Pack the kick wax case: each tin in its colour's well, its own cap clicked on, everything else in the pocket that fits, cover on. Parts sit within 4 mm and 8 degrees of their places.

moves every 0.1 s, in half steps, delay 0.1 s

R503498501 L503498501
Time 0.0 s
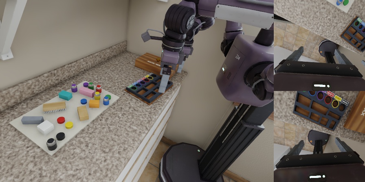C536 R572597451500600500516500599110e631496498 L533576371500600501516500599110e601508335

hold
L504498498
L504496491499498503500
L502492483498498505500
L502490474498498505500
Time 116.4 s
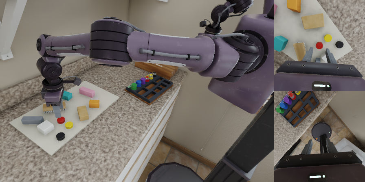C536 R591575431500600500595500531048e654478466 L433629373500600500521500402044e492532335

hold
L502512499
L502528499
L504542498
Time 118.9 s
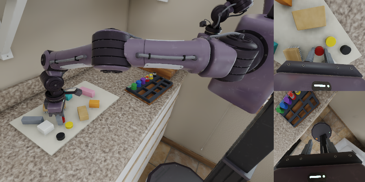C536 R591575431500600500595500531048e654478466 L433643372500600500521500402031e492539339

L515432510500498500500
L530422523500496500500
L550438544500492500500
L566462562500488500500
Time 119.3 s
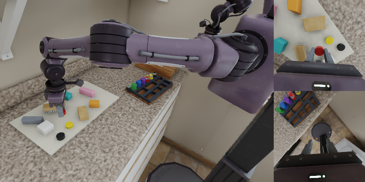C536 R591575431500600500595500531048e654478466 L435630375500600500523500403031e492533334

L574482572500486500500
L575492574499484498500
L576498571499484498500
L576500571500486500500
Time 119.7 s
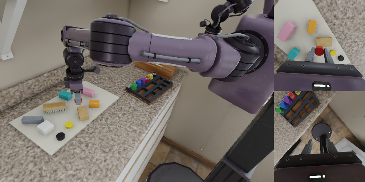C536 R591575431500600500595500531048e654478466 L450624390500600500533500406031e492531334

L577498573500486500500
L576496571502486499500
L576498571502486499500e499490550
L577498573500486500500e500488561
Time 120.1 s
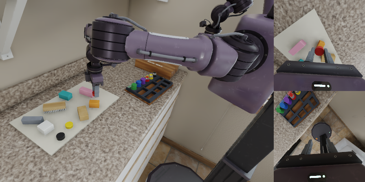C536 R591575431500600500595500531048e654478466 L467624406500600500544500410031e491532340

L575496574500486500500e503498566
L576500571500486500500e507496569
L576500571500486500500e511490573
L576496571500484500500e515492576
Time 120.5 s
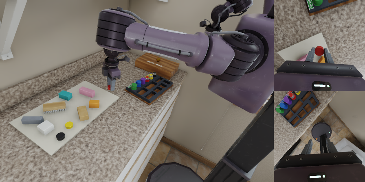C536 R591576431500600500595500531048e654478466 L483625422500600500553500415031e492530354

L576498571500484500500e517500572
L576500571502486499500e524502576
L574498572502486499500e529496577
L574496572500486500500e535500579
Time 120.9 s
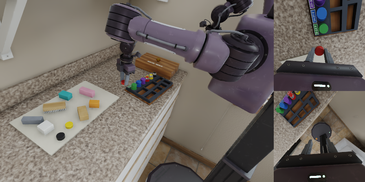C536 R591576431500600500595500531048e654478466 L500625439500600500563500422031e496529370

L576498571500486500500e542506580
L576500571503486501500e547502577
L573498570501486502500e557496579
L572500568500486500500e562502576
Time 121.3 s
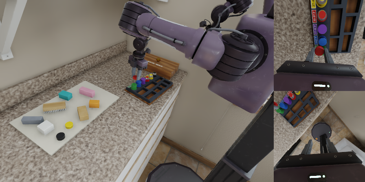C536 R591575431500600500595500531048e654477466 L516625455500600500571500430031e505529387

L571506567502486499500
L565512563502488499500
L545520542
L524524519501498502500
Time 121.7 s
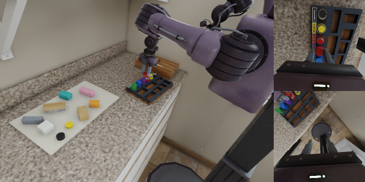C536 R591575432500600500595500531048e654478466 L532626471500600500578500438031e519531402

L509516504
L502504499
L498500496
hold
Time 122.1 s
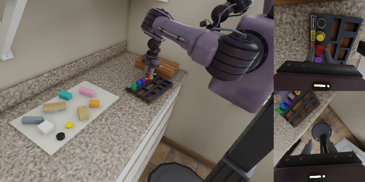C536 R591575432500600500595500531048e654478466 L535630474500600500579500438031e523534405

hold
hold
hold
hold
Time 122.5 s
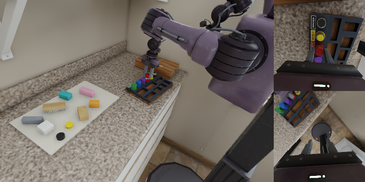C536 R591576432500600500595500531048e654478466 L535630474500600500579500438031e523534405

L497498495
L496500493
hold
hold
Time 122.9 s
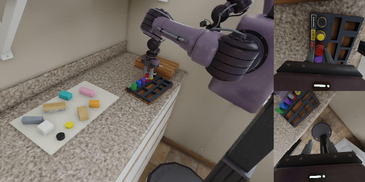C536 R591575432500600500595500531048e654478466 L535630473500600500579500438031e523534405

hold
L501500497
L501504497
L500508496
L500508496
L500508496
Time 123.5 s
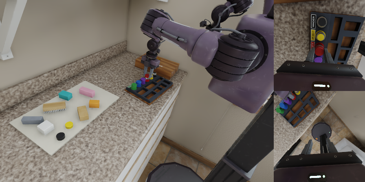C536 R591575432500600500595500531048e654478466 L535632474500600500579500438031e523535405

L501508497
L501506497
L501506497
L500506496
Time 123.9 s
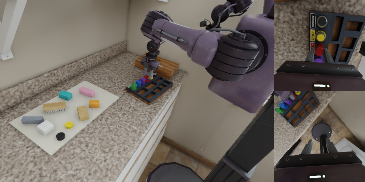C536 R591575432500600500595500531048e654478466 L534634474500600500579500438031e523536405

L500508496
L500512496
L500516496
hold
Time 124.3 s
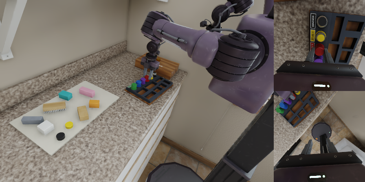C536 R591575431500600500595500531048e654478466 L534634474499600500579501438031e523537406

L500516496
L500512496
L500508496
L500504496
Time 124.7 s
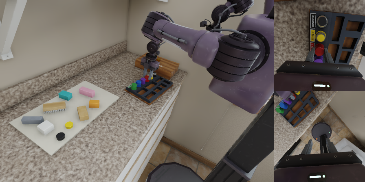C536 R591576431500600500595500531048e654478466 L534634474500600500579501438031e523537406

L500500496
hold
hold
L500498496
hold
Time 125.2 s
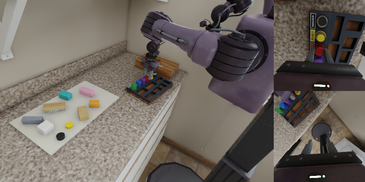C536 R591575432500600500595500531048e654478466 L534634474500600500579500438031e523537405

L501498497
hold
L501498497500500500510
L500498496500500500507
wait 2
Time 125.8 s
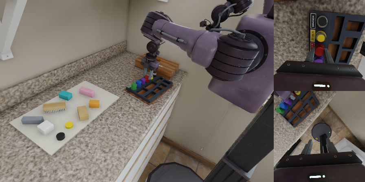C536 R591575432500600500595500531048e654478466 L534634474500600500579500438031e523537405

hold
hold
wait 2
L500478496
L497460490
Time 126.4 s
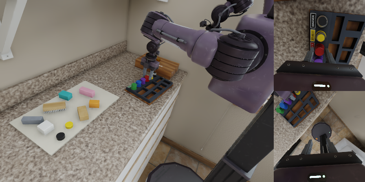C536 R591575432500600500595500531048e654478466 L534634473500600500579500438038e523537405

L476454467502498499500
L453458441501496497500
L438472424503494496500
L434488417504492498500
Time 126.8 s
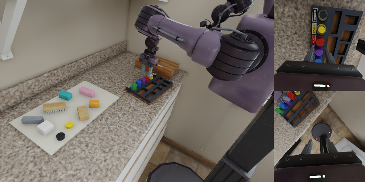C536 R591576432500600500595500531048e654478466 L529625467500600500580500440038e514531398

L433496415504492498500e441492418
L435498419503492496503e450490418
L435500419501492497500e460492419
L436498421502492499500
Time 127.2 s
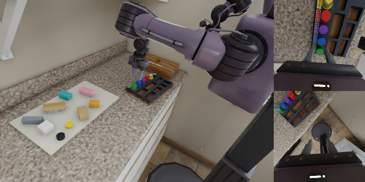C536 R591575431500600500595500531048e654477466 L514624449502600503583500445038e500529378

L437498418504492498500
L435498419504492498500
L434500417502494499500
L435500419504492498500
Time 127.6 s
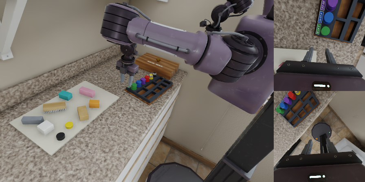C536 R591575431500600500595500531048e655478466 L499624432503600506587500450041e493528358

L436498421504492498500e496502423
L436498421502492499500e500500428
R504500500 L434498422504492498500e505502432
L436500421504492498500e509502435
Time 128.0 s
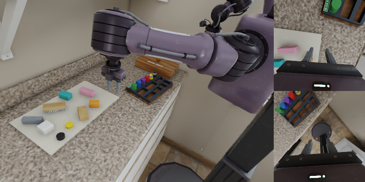C536 R591575431500600500595500531048e654478466 L484624414504600509589500455041e492529339

L436498421502492499500
L438498420502492499503
L436498421504492498500
L436498421504492498500
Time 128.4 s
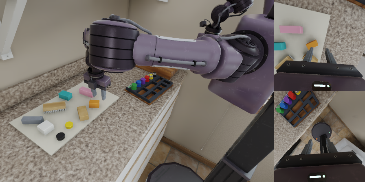C536 R591575431500600500595500531048e654478466 L469624396505599512592500461041e494530324

L436498421503492501500
L437498422503492501500
L439504422502494499500
L444510428502494499500
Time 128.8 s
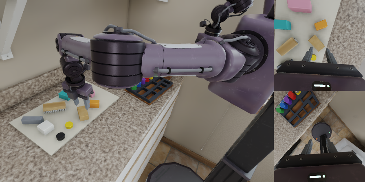C536 R591575431500600500595500531048e655478466 L453624378505599515594500466044e497532315

L460520449
L479524473501498502500e497498511
L493516490
hold
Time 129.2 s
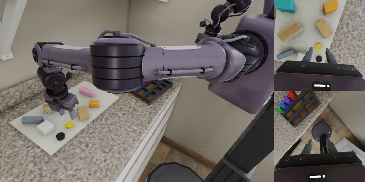C536 R590575431500600500595500531048e655478466 L444628366506598516595500469044e497533315

hold
L504498498
L504498498
hold
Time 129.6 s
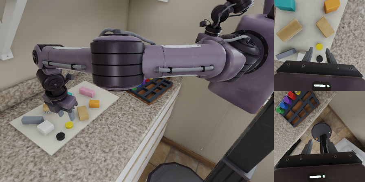C536 R591575431500600500595500531048e655478467 L443629366505599516595500469044e497533315

hold
hold
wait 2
L505496502
L506496503
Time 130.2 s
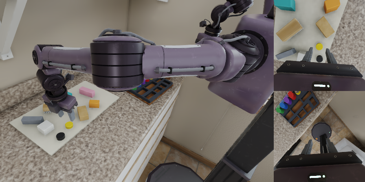C536 R591575431500600500595500531048e655478466 L443629366505599516595500469044e497533315

hold
hold
L504512500
L505528502
